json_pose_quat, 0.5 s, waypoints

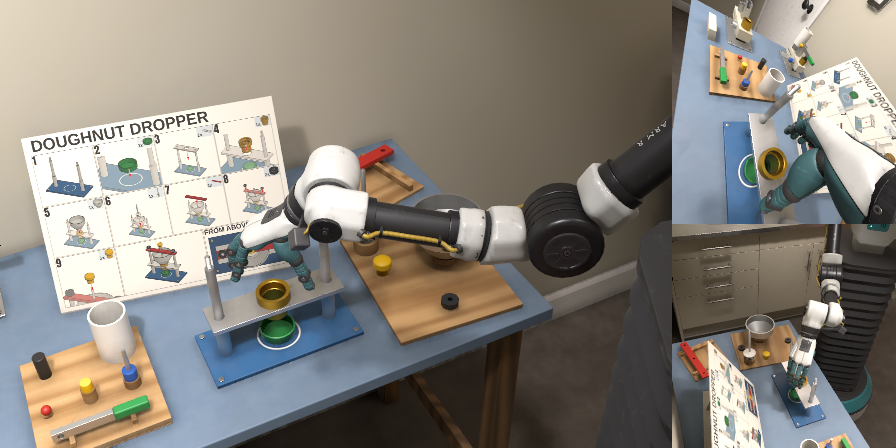R 633 -230 135, -1 -3 -100, 98 -18 0, 96, tips 15 -11 123, 21 105 124, 4 105 126, -13 103 122, -27 98 106. Base. Camera 407 693 1000, 10 -77 -63, -99 -9 -5
{"arm": {"position": [0.633, -0.230, 0.135], "rotation": [0.008, 0.767, 0.641, -0.011], "gripper": 0.096, "thumb": [0.015, -0.011, 0.123], "index": [0.021, 0.105, 0.124], "middle": [0.004, 0.105, 0.126], "ring": [-0.013, 0.103, 0.122], "little": [-0.027, 0.098, 0.106]}, "base": [0.000, 0.000, 0.000]}

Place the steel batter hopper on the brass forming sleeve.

{"arm": {"position": [0.541, -0.280, 0.172], "rotation": [0.004, 0.785, 0.620, -0.007], "thumb": [0.015, -0.012, 0.123], "index": [0.021, 0.106, 0.124], "middle": [0.004, 0.106, 0.126], "ring": [-0.013, 0.107, 0.121], "little": [-0.028, 0.104, 0.102]}}
